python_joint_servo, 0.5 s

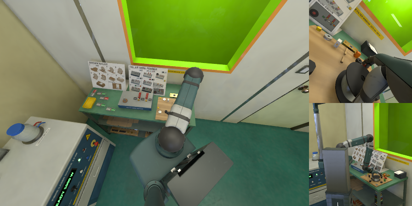R joints 59 70 125 -66 0, 293 -361 889, 11 -19 -97, 50 -83 22, 96, tips 15 -21 118, 21 115 119, 4 115 120. Torso joints 857. Base. Head -35 56. Camera -2 132 1797, 46 -32 -83, -57 -82 0
arm.servo_j([1.031, 1.230, 2.185, -1.144, -0.004])
arm.gripper.move(0.096)
arm.move_thumb(0.015, -0.021, 0.118)
arm.move_index(0.021, 0.115, 0.119)
arm.move_middle(0.004, 0.115, 0.120)
torso.move(0.857)
base.move(0.000, 0.000, 0.000)
head.move(-0.609, 0.976)

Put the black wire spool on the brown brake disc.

arm.servo_j([1.029, 1.229, 2.185, -1.143, -0.003])
arm.gripper.move(0.060)
arm.move_thumb(0.018, 0.011, 0.127)
arm.move_index(0.022, 0.075, 0.125)
arm.move_middle(0.004, 0.082, 0.126)
